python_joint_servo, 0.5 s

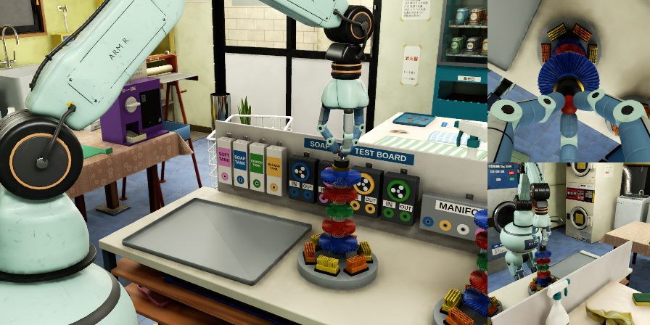R joints 27 33 76 4 65 56, 513 -260 1039, 0 0 -100, 9 -100 0, 11, tips 0 -13 146, 12 7 146, -12 7 146. Torso joints 290. Base. Camera -434 -653 1359, 78 53 -33, 56 -83 -2
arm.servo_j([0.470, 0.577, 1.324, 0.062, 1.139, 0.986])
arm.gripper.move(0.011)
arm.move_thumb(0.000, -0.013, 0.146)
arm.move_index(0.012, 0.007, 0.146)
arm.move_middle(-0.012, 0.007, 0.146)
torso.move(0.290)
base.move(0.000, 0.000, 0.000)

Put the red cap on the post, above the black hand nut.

arm.servo_j([0.470, 0.578, 1.328, 0.062, 1.133, 0.986])
arm.gripper.move(0.000)
arm.move_thumb(0.000, -0.011, 0.145)
arm.move_index(0.009, 0.005, 0.145)
arm.move_middle(-0.009, 0.006, 0.145)
